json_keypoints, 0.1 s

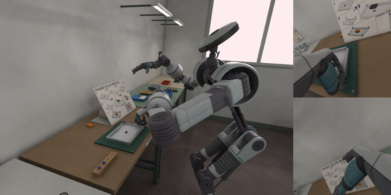R 609 -338 1165, 49 76 -43, 82 -57 -9, 119, tips 21 -14 152, 30 130 154, 6 130 155. L 564 6 835, -3 0 -100, -98 -21 3, 0, tips 25 -44 133, 27 -73 135, 9 -56 79. Camera 549 1076 1385, 0 -95 -30, -100 -1 4
{"right": {"points": [550.9, -429.8, 1216.8, 552.5, -298.8, 1171.5, 666.0, -378.0, 1159.4], "thumb": [21.3, -13.5, 151.9], "index": [29.9, 129.6, 153.6], "middle": [5.7, 130.2, 154.5]}, "left": {"points": [567.1, 6.3, 955.4, 554.2, 4.2, 835.7, 573.7, 8.4, 835.2], "thumb": [24.7, -44.4, 132.6], "index": [27.2, -73.4, 135.5], "middle": [8.9, -55.6, 79.1]}}

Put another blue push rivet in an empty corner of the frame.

{"right": {"points": [550.9, -429.8, 1216.7, 552.5, -298.7, 1171.4, 666.0, -378.0, 1159.3]}, "left": {"points": [567.1, 6.4, 950.9, 554.1, 4.2, 831.2, 573.9, 8.4, 830.6], "thumb": [25.7, -48.4, 131.1], "index": [27.8, -69.5, 134.0], "middle": [8.9, -54.8, 79.7]}}
